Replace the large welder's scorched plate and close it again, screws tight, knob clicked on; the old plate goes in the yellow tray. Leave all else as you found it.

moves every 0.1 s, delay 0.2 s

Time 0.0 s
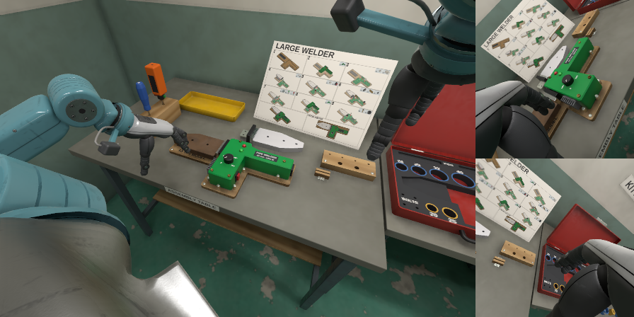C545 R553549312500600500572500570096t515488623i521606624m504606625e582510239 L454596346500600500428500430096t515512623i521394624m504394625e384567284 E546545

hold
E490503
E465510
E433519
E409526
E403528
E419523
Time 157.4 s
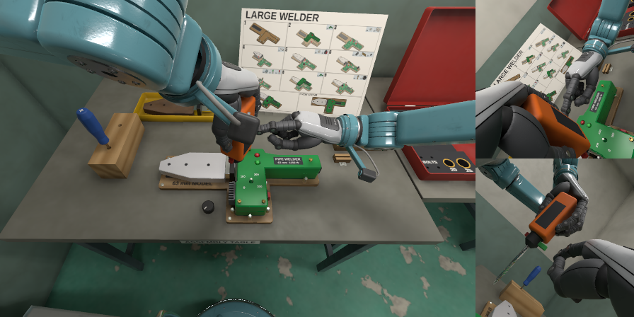C554 R515589324422562505438422505000t533578595i529610621m506540565e603533284 L498564309501600502452502412035t515479624i524429625m507429625e415524306 E506553

hold
hold
R497500494
R494499488
R493499488
R494500490
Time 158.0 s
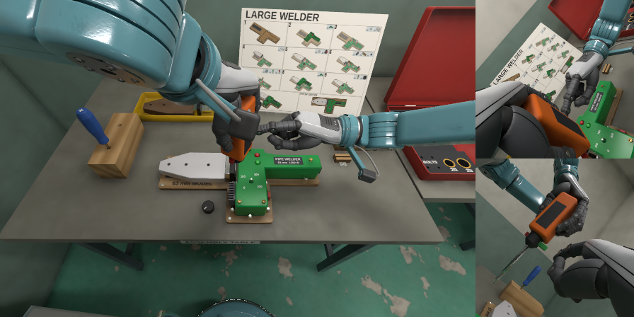C554 R514589322422562506438422505000t533578595i529610621m506540565e604532283 L498564309501600501452502412035t515479624i524429625m507429625e414524306 E506553

R496500491
R496500492
R496500493
R497500495 L500499501501500500500
R500500500 L500499500
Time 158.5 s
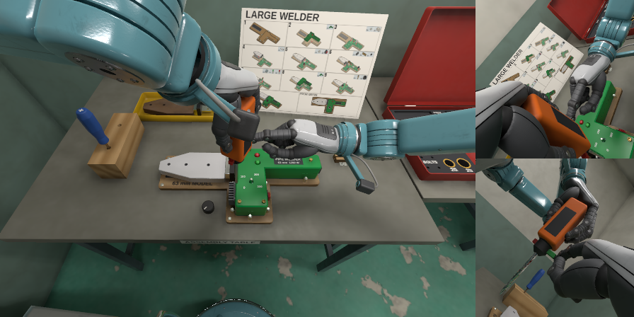C554 R512589318422562506438422505000t533578595i528609621m506540565e606533283 L498564309501600501452501412035t516479624i524429625m507429625e414524306 E506553

R502500504
R506500510
R508499513
R505500509
hold
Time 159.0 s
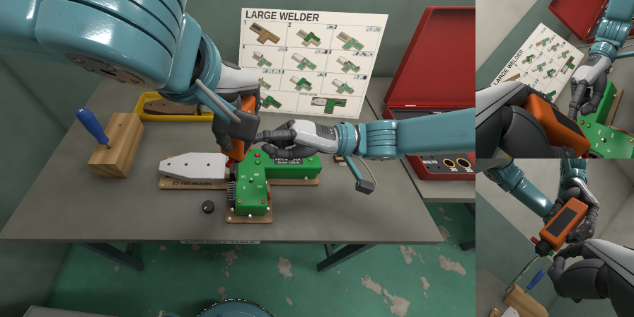C554 R513589320422562506438422505000t533578595i529610621m506540565e605532283 L498564309501600502452502412035t516479624i524429625m507429625e415524306 E506553

hold
R500500500
R503499500
R517497498500502500500
R533495496501504500500
R549493494501507501500
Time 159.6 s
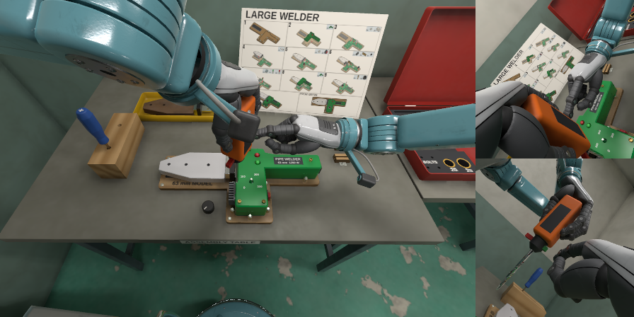C554 R515589321422562506438422505000t533578595i529610621m506540565e607532282 L498564309501600502452502412035t516479624i524429625m507429625e415524306 E506553

R559492493500509501500 L501500499500499500500
R562491492500510501500 L502504495500493500500
R562490492500511501500 L503509490499487500500
R563490492500512501500 L504511487499484500500
R563491492500513501500 L504511488499484501500
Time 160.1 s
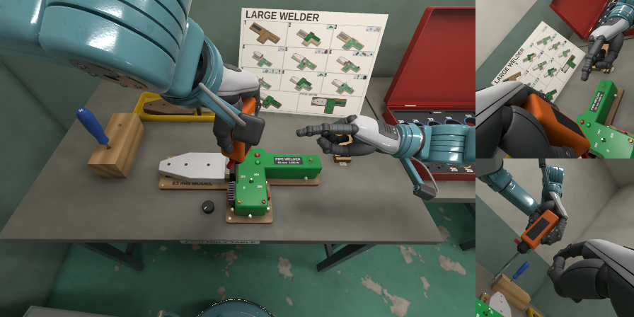C554 R544584318423561519441421514000t533578595i529610621m506540565e624528260 L498566307501600502458502409035t516479624i524429625m507429625e419523307 E506553

R563491492500513501500 L502509492499490501500
R563491492501512501500 L501506497
R563491493501511501500 L500503500
R561491493500510501500
R553492494500507501500
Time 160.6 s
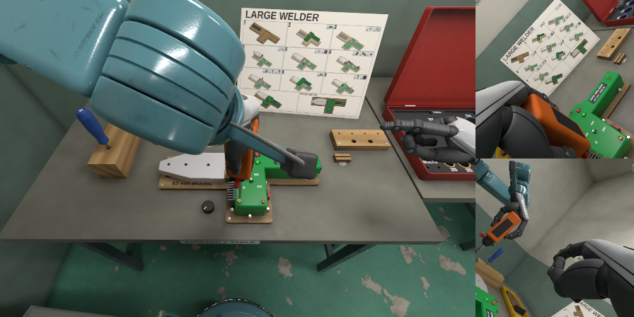C554 R578579315428559537447419526000t533578595i529610621m506540565e633534233 L500571303500600500475500403035t516479624i524429625m507429625e426524309 E506553

R541494496500505500500e498550470
R523497498e497541482
R509500500e498517495
L499499500t506457482i497523493
hold
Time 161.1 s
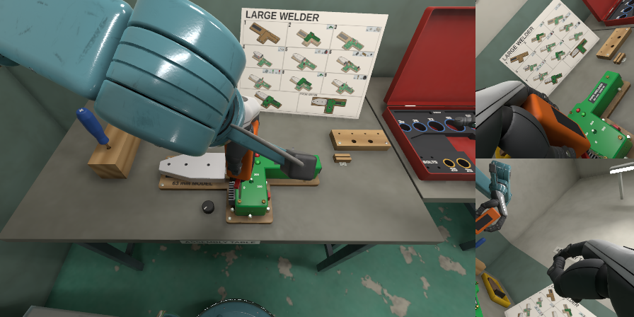C554 R599576313432558544451419531000t533578595i529610621m506540565e633551220 L499571303500600500475500403035t516479624i524429625m507429625e426524309 E506553

hold
L500503500
L499507500
L499510500
L500512500
